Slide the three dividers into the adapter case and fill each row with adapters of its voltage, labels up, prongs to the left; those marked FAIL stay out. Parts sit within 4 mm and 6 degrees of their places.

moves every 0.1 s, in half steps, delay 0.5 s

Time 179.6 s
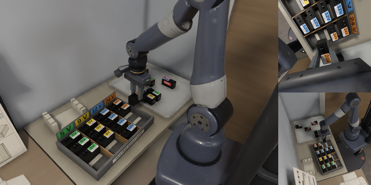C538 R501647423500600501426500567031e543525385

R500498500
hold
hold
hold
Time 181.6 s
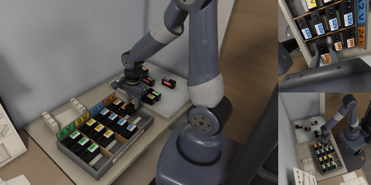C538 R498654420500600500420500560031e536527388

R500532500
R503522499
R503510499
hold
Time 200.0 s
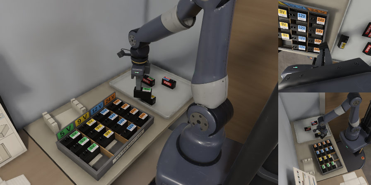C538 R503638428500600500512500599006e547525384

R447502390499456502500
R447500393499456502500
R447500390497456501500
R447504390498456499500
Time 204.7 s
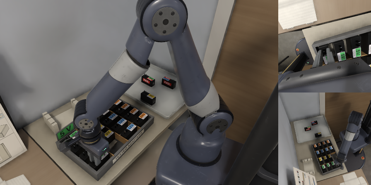C538 R467665357500600500420500560016e513536363

R553478603500548500526
R556490609500550500500
R560498614500552500500
R560500614501552498500
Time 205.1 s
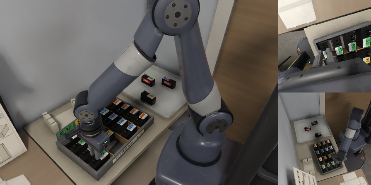C538 R468656360500600500424500565016e521531365

R558500613501550498500
R558502613501550498500
R558502613503550499500
R557500612503550499500
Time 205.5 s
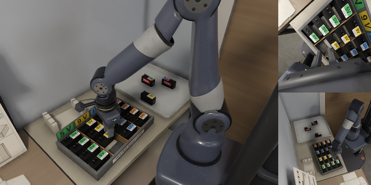C538 R479650380500600500450500587027e533527373

R557500615503552499500
R559500616501552498500
R560502614501552498500
R558506613503552499500
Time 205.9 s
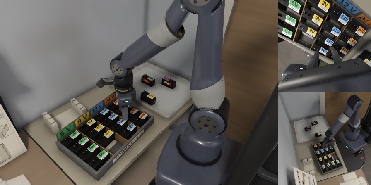C538 R491650404500600499487501599042e539526380

R554514608503550499500
R547530597500546500500
R535544575500538500500
R519548541503522499500
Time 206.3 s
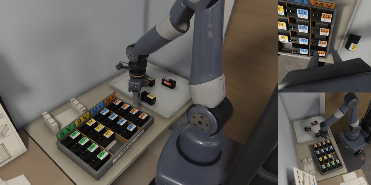C538 R504650428500600499524501597042e541526389

R507538514503510499500
R501522503
hold
hold
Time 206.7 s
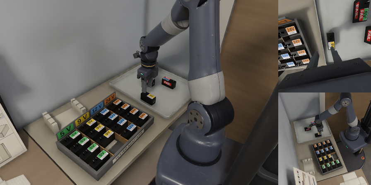C538 R515653450500600499558501582042e542530402

hold
hold
hold
hold
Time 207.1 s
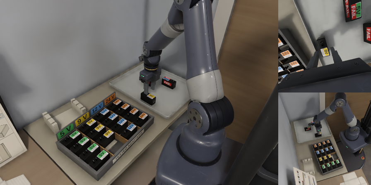C538 R518661455500600500566500575042e540534410

R501500498
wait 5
R498516499
R497532498
R497534498
R498526499
R500514500
hold
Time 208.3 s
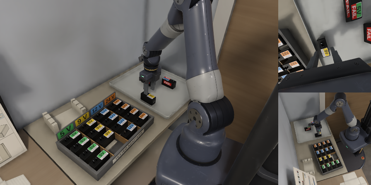C538 R518661455500600500566500575042e540534410

hold
R500500500500500500480
hold
hold
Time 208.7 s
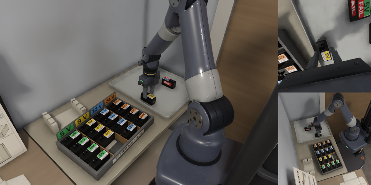C538 R517668455500600500566500575042e537538414

hold
hold
hold
R501480498
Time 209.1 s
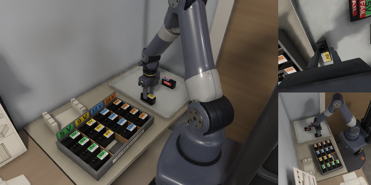C538 R517668455500600500566500575035e537538415

R501456498
R501428498500496500500
R498410492500490500500
R487406465500470500500
R473414435500450500500
R463444410498440499500
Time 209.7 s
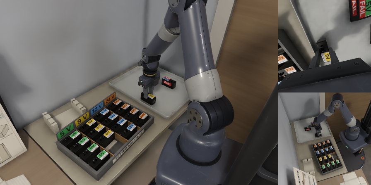C538 R517667455500600500566500575031e538537414

R456470394498436499500
R452490389500436500500
R452496389499438502500
R452500386497436501500
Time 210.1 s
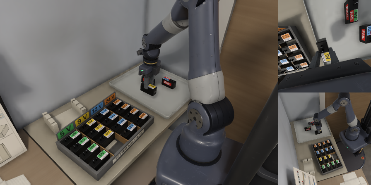C538 R516649452500600500558500582031e543530400

R451502388497436501500
R450502385499436502500
R452500386499438502500
R452504386497436501500
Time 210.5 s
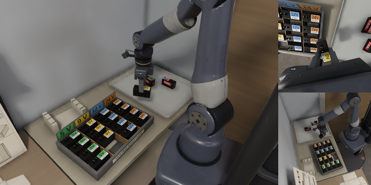C538 R507641431501600501516499599031e547525384

R451512391498436499500
R457526404498442499500
R465540421497450501500
R480548454497468501500
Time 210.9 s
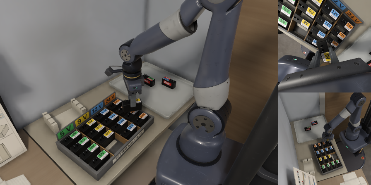C538 R496641407500600501469499595031e548523376

R492546483499486502500
R499528497
hold
hold
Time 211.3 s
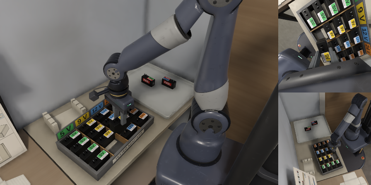C538 R486644384501600501430500571031e543524372

hold
hold
hold
R501500503
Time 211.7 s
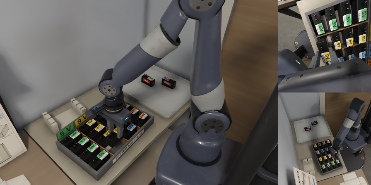C538 R483652378500600500420500560031e534526372

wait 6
R499512502
R496528502500498500500
R497538501
R497542501
R500542500
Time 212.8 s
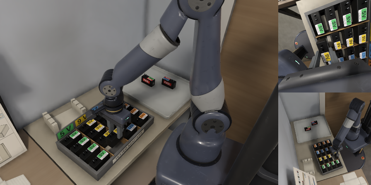C538 R483652378500600500420500560031e534526372

R502538501
R502530501
R502520501
R500510500
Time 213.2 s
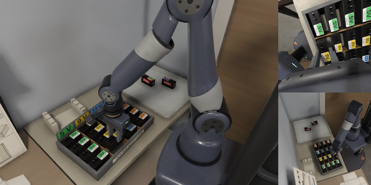C538 R483659378500600500419500559031e528528373

hold
hold
R502498501
hold
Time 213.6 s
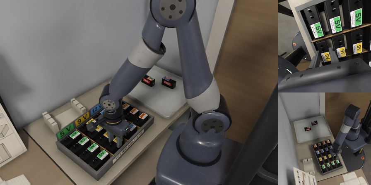C538 R482666378500600500419500559031e520532374

hold
hold
R502500501500500500510
R502500501500500500505
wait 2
R500494500
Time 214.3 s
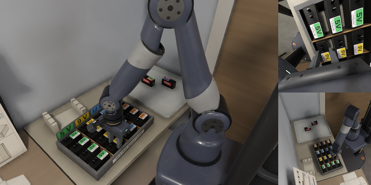C538 R482667378500600500419500559031e519532374

R500480500
R503462499
R503444499
R507428497500500500540
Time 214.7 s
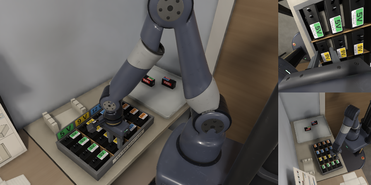C538 R483667378500600500419500559036e519532374

R514416493500500500540
R523418486500500500540
R533428478500500500532
R538446474
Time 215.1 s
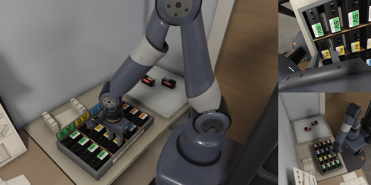C538 R483662378500600500419500559036e523530373

R535464475
R528480482
R514492493
hold
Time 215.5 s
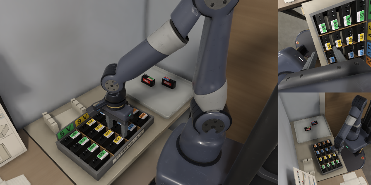C538 R486645375500600500419500559061e541524371

R500502500
hold
hold
hold
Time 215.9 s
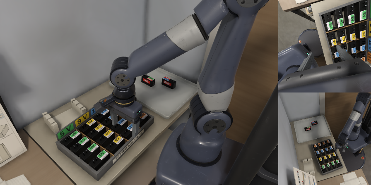C538 R493638371500600500419500559080e555523369

hold
hold
hold
hold
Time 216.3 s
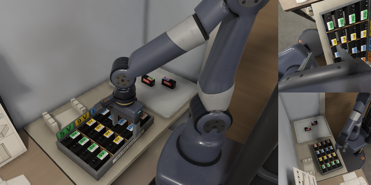C538 R493638371500600500419500559080e555522369

hold
hold
hold
hold
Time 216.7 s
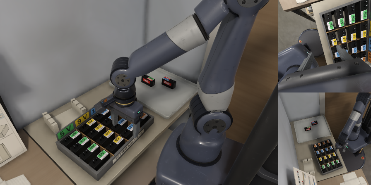C538 R493638371500600500419500559080e555522369

hold
hold
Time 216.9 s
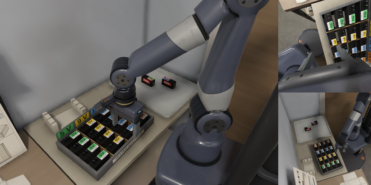C538 R493638371500600500419500559080e555522369

hold
hold
hold
hold
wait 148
done
